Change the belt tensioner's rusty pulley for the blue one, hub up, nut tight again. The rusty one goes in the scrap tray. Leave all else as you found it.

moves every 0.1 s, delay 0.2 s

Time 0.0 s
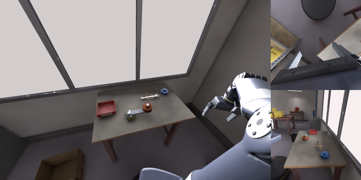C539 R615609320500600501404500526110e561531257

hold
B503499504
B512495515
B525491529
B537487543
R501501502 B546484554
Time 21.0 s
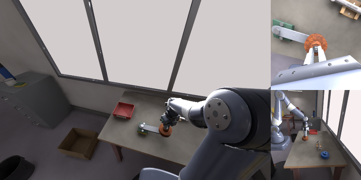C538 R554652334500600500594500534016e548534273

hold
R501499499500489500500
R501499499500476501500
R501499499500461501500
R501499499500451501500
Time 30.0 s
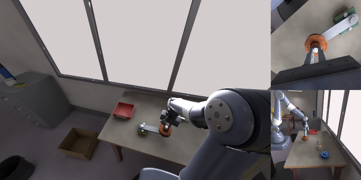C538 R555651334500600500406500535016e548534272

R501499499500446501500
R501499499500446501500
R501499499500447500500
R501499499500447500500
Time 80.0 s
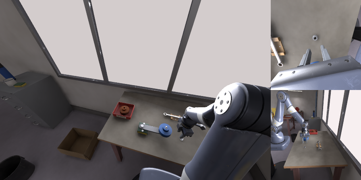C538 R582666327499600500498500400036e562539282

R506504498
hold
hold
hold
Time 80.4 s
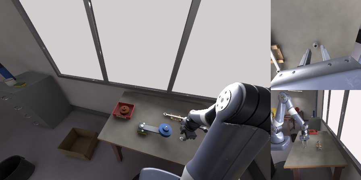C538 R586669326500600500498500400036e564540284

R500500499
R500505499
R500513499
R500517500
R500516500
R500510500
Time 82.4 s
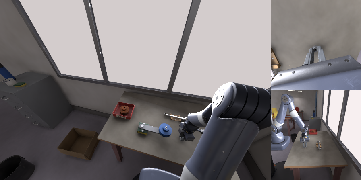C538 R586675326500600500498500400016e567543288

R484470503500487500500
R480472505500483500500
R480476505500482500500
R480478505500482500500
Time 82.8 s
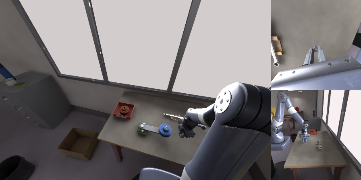C538 R580663327500600500515500401016e559537279

R480480505500482501500
R479481505500481501500
R479482505500482500500
R479482505500482500500
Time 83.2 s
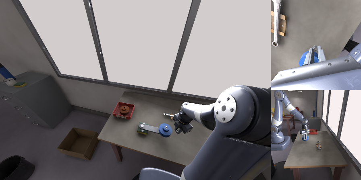C538 R571654330500600500542500409016e553534273

R480482505500482501500
R480483505500482501500
R480485505500482500500
R481491504500483500500
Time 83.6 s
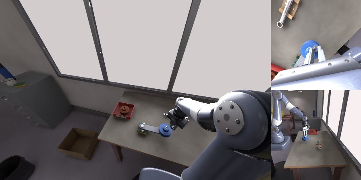C538 R562646332500600500565500424016e549533268

R483497504500485501500
R490505503500490501500
R496511501
R499508500500499500500
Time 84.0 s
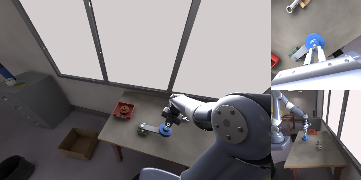C538 R555645334500600500580500440016e548533268

R500503500
hold
hold
hold
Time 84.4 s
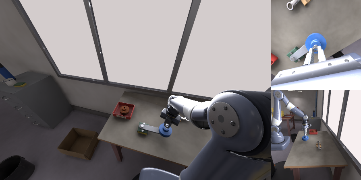C538 R554647334500600500581500441016e548533270

R500501499
R501503499
R501505499
R501505499
R500503499
R501499500
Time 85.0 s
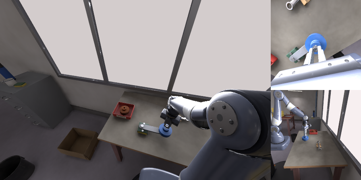C538 R554649334500600500581500441016e548534271

hold
hold
hold
hold
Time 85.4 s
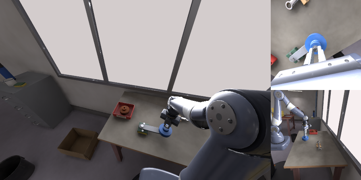C538 R554649334500600499581500441016e548534271

hold
hold
R500500500
R500501500
hold
R501502499
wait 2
R501501500
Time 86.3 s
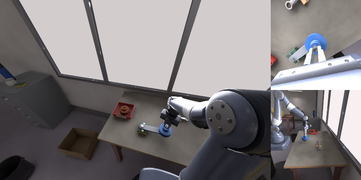C538 R554650334500600500581500441016e548534272

hold
R500501500
R501501500
hold
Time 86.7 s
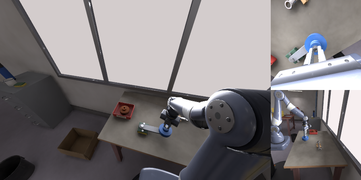C538 R554650334500600500580500441016e548534272

R501502500
hold
R501501500
R500501500
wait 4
R501501499
R500501499
hold
R499501500
hold
R500501501
hold
hold
R501501501
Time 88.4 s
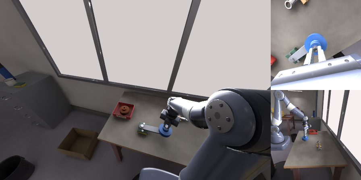C538 R554650334500600499581500441016e548534272

R502501501
hold
R502501500
R502501499
R501501498
R500501498
hold
R499501498
R499501499
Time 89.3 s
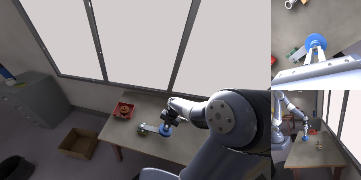C538 R554650334500600500581500441016e548534272

hold
R499501498
hold
R498501497
R497502498
R500499499500500500500
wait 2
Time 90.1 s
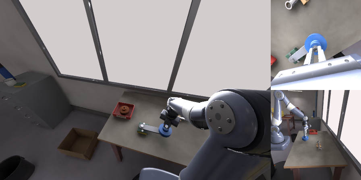C538 R554650334500600500581500441016e547534271

hold
hold
R500500499500511500500
R500500499500524500500
R500500499500538500500
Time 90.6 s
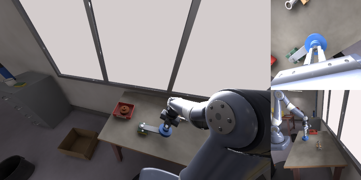C538 R554650334501600500577500436016e548534271

R500500499500548500500
R500500499500553500500
R500500499500554500500
R500500498500553500500
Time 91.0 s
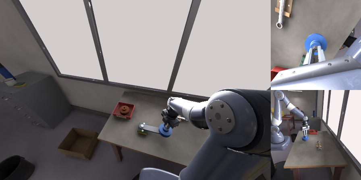C538 R554650334500600500521500402016e548534272

R500500498500553499500
R500500498499554500500
R500500497499554500500
R500500497500554500500
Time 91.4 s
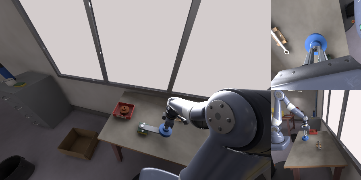C538 R554650334500600500444500417016e548534272

R500500497500554500500
R500500497499554500500
R499500497499554500500
R499500497499554500500
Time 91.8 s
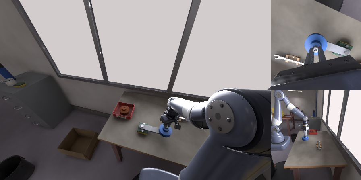C538 R554650334500600500401500483016e548534272

R499500497499554500500
R499500497500554500500
R498500497500553500500
R498500497500553501500
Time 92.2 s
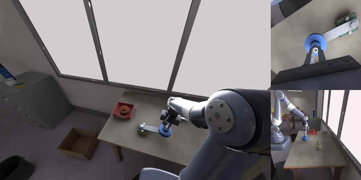C538 R554650334500600501420500560016e548534272

R498500497500553501500
R498500497499554501500
R498500498499554501500
R498500498500554500500
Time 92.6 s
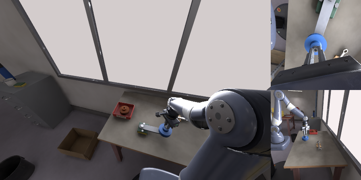C538 R554650334500600500486500599016e548534272

R498500498500554500500
R498500498500554500500
R498500499500552500500
R498500499500543501500
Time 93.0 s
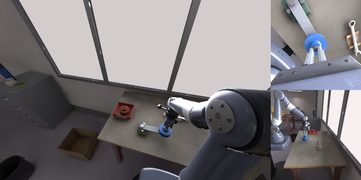C538 R554650334501600500562499578016e548534272

R498500499500531500500
R498500499500516500500
R498500499500505501500
hold
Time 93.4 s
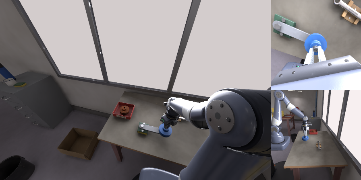C538 R554650334501600500591499541016e548534272

hold
R500500499500500500500
hold
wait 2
R500500499500500500500
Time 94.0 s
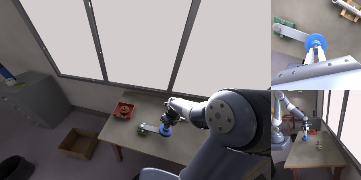C538 R555650334501600500592499540016e548534272

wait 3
R500500499500500500511
hold
hold
R501499500
R501499500500497500500
R500499500500487501500
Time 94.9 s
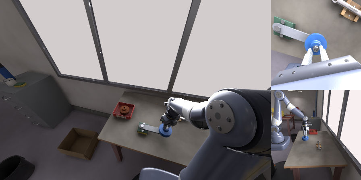C538 R554651333501600500592499540027e548534272

R499500500500475501500
R499500500500461501500
R499500500500451500500
R500499499500447500500
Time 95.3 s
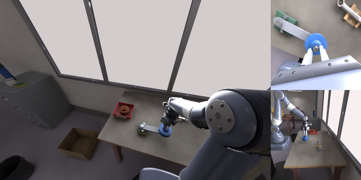C538 R554651334500600500578500562027e548534272

R501499499500447501500
R501500499500446501500
R500500500500447501500
R500500500500446500500
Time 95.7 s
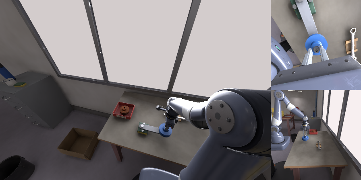C538 R554650334500600500511500599027e548534272

R501500500500446500500
R500500499500446501500
R500499499500446501500
R501499499500446500500
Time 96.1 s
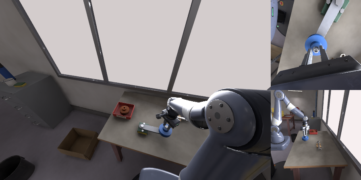C538 R554651334500600500436500577027e548534272

R501500499500446500500
R500500500500446501500
R500500500500446501500
R501499500500446500500
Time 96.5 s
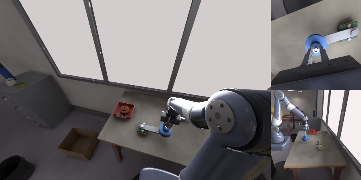C538 R554651334500600500400500507027e548534272

R501499499500447500500
R500500499500446500500
R500500499500446500500
R500500500500446501500
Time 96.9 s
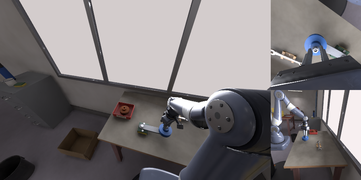C538 R554650334500600500426500433027e548534272

R501499500500446501500
R501499500500446500500
R500500499500446500500
R500500499500447500500
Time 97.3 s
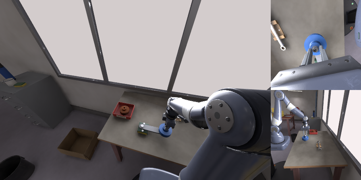C538 R554650334500600500498500400027e548534272

R501500499500449501500
R501499500500459501500
R500499500500471500500
R500500500500484500500
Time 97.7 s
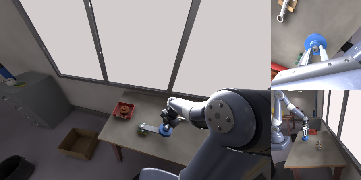C538 R554650334500600500568500426027e548534272

R501500499
hold
hold
R500500500501501500473
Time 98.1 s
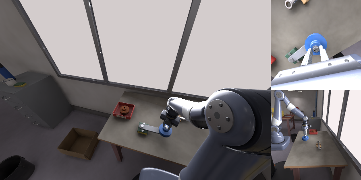C538 R554650334500600500581500441027e548534272

hold
R500499499500500500500
hold
hold
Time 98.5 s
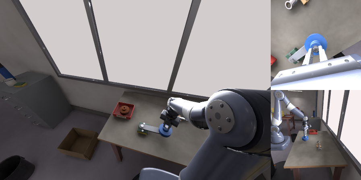C538 R554651334500600500581500441017e548534272

hold
R501499499500502500500
R501499499500512500500
R501499499500525500500
R501499499500539500500
